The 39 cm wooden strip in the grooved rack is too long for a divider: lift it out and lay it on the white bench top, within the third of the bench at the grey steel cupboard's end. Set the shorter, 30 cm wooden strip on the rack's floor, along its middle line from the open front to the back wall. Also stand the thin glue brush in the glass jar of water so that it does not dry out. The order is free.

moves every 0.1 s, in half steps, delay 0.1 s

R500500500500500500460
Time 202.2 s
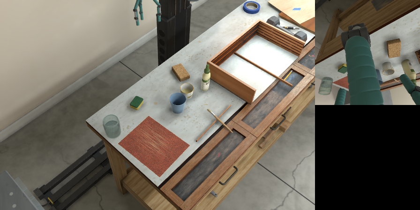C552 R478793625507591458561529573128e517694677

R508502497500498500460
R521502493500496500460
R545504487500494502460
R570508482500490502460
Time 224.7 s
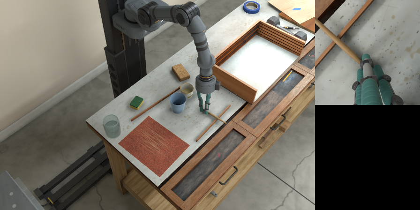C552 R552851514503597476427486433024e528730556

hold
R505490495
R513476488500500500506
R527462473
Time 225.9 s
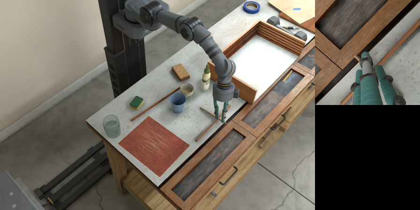C552 R571842494503598480427488433030e534750551

R503500494
hold
R500500498500500500500
hold
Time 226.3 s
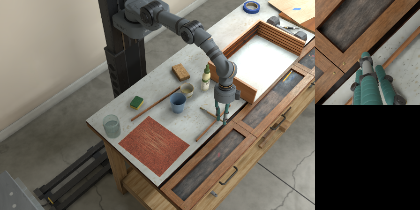C552 R572843493503598479427488433030e534751551

hold
R502506502
R504514504
R506520503500498500500
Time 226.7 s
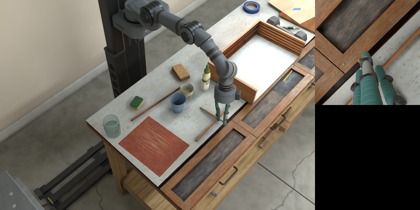C552 R572844493503598479427488433030e534753551

R504520502
R500518500
R500514498
hold
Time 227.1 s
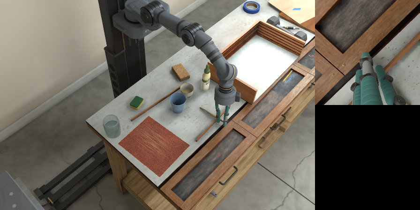C552 R573848493503598479428488432030e534756551

R500504500
hold
R500500502500500500470
hold
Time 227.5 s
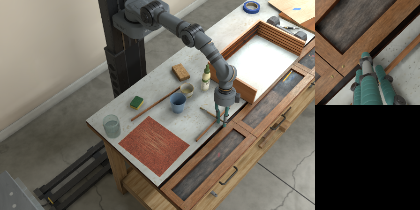C552 R573849493503598479428488432030e535756551

hold
hold
hold
hold
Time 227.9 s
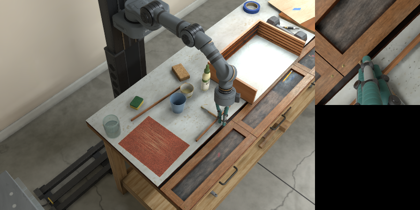C552 R573849493503598479428488432014e535756551

hold
hold
hold
hold
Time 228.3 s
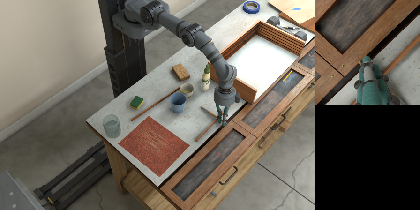C552 R573849493503598479428488432013e535756551

R498486498
R496468496498502500500
R485442494494508501500
R475422489492514499500
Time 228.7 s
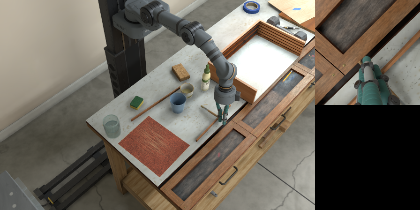C552 R572842492503597476426486434013e534749551

R460412485490518499500
R445408480486522500500
R437414479484524500500
R429418480484526500500
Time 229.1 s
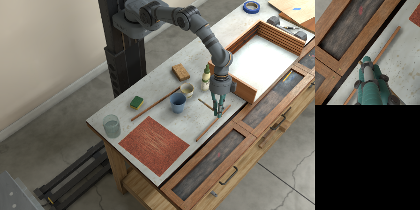C552 R561822488500594466416481448013e527729555

R419426479484526500500
R411434478484526500500
R405442479484528500500
R403448481482528500500
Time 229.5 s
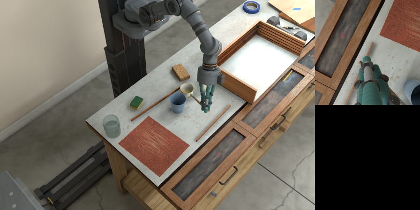C552 R542807484493589455408477469013e516715560

R401456483484526500500
R398462486484524500500
R394468486484524500500
R394470486484524500500
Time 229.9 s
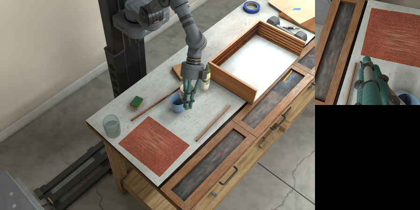C552 R519798480485582445404475489013e506706565

R394472486486524500500
R394474486486524500500
R392476486486524500500e454484505
R390476489486524500500
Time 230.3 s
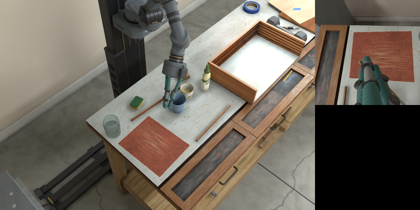C552 R496792478475576440403476509013e497702567

R390478489484522500500
R392480488484524500500
R394480488484524498500
R392482488484524498500
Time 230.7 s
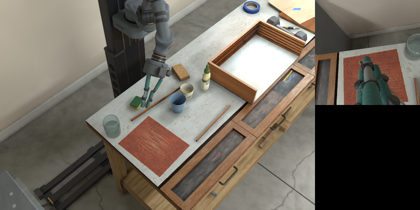C552 R471787475465569436406479529013e488700568

R390484489484524498500
R390486487484526500500
R390490489482526500500
R392494488482526498500
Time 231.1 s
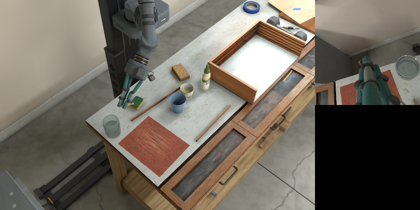C552 R447784473454561435414485548013e480701565

R390504491482528498500
R394512492482526500500
R411524494484524500500
R433534498486518500500
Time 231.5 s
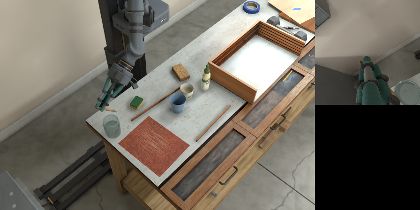C552 R424787471442553438425494566013e471705557

R462532500492512499500
R486526504496506498500
R496514504
hold
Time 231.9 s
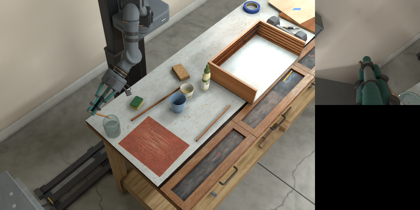C552 R419792471439550439429497570013e468709552

hold
hold
R504514500
R508530501498500502500
R511546505496500504500
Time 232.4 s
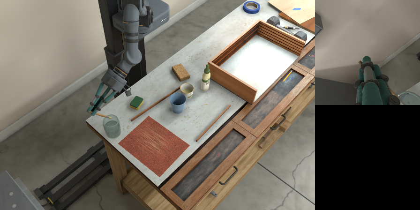C552 R419795471439550439429497570013e469711550

R515556510496500504500
R516560512495500505500
R514558514495500505500
R514556514496500504500
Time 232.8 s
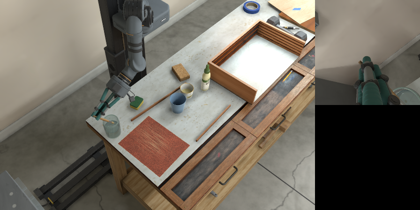C552 R422807473437546437429497570013e471720541

R512550513496500502500
R509538509498500502500
R507526507
R505520505498500500500
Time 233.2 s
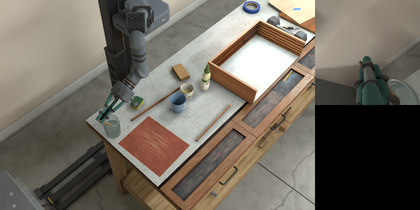C552 R425816476436543436429497570013e473728536

R502516504
R502510502500500502500
R500504502500500502515
hold
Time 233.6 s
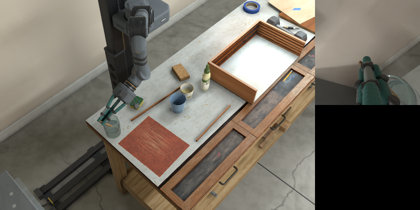C552 R425819476435542436429497570013e474731534

hold
hold
hold
hold
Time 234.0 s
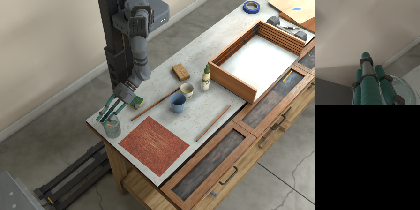C552 R425819477435542436429497570028e474731534

hold
hold
R507488505
R519476510502500498500
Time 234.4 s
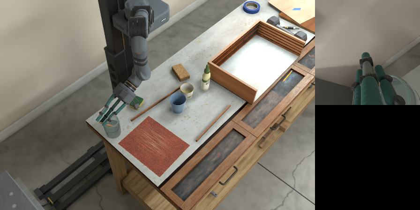C552 R425819477435542436429497570028e474730535

R542466517503500494500
R565462521507498489500
R588470516508496485500
R604484512512496480500
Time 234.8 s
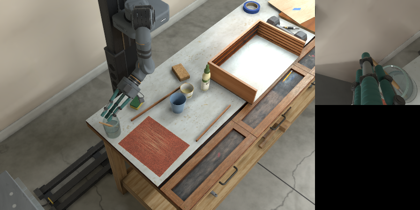C552 R436812480439548437428499569028e482718544

R610498509514496478500
R612508507514496478500
R609516505512496480500
R611522505512496480500
